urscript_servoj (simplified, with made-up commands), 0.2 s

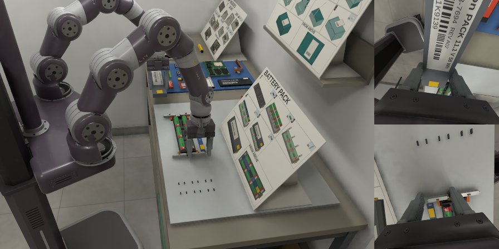R joints 6 30 15 110 -19 29 -54, 404 -263 36, -8 -15 -99, -90 43 0, 59. L joints 2 31 22 82 22 56 -132, 473 132 87, -15 -31 -94, 90 -43 0, 59. Torso joints 683. Base. Camera -114 -884 781, 47 64 -61, 82 -57 4
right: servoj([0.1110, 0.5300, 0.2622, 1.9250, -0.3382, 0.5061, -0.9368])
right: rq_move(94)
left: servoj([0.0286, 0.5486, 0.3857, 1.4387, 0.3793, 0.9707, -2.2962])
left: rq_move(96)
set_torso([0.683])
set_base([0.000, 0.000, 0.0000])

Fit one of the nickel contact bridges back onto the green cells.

right: servoj([0.1096, 0.5303, 0.2646, 1.9247, -0.3473, 0.5039, -0.9277])
right: rq_move(95)
left: rq_move(123)
set_base([0.000, 0.000, 0.0001])
